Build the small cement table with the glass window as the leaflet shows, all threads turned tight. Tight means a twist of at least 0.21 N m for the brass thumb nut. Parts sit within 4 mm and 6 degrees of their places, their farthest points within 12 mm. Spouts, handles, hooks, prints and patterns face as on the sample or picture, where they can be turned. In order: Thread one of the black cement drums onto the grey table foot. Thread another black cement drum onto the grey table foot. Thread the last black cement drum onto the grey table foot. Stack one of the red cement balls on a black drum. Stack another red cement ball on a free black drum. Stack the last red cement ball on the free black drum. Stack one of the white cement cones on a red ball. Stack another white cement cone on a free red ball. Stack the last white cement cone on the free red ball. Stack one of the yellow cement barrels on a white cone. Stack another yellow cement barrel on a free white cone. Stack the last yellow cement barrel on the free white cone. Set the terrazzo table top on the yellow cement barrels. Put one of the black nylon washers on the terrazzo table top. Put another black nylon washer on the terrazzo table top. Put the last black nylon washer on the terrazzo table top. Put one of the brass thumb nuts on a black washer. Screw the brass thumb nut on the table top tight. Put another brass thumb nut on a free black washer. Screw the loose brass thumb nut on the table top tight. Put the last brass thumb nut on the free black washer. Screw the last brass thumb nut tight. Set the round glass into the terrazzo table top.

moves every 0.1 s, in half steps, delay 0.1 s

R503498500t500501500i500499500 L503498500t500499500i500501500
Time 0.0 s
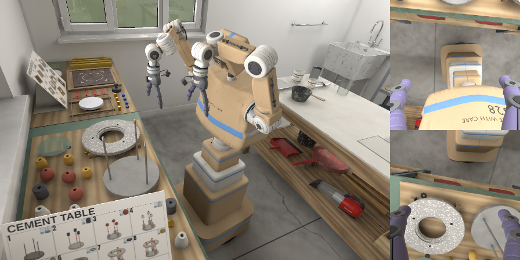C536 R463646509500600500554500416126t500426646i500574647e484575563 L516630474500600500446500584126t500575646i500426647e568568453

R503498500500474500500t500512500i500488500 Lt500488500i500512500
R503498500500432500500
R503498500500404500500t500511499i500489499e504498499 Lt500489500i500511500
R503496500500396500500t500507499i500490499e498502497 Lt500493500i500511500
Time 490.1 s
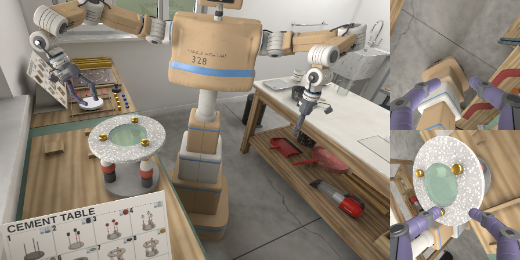C536 R412616444552585488418553519040t500471646i500528646e403547503 L620634445500600500449499414042t500529646i500471646e657547481

done
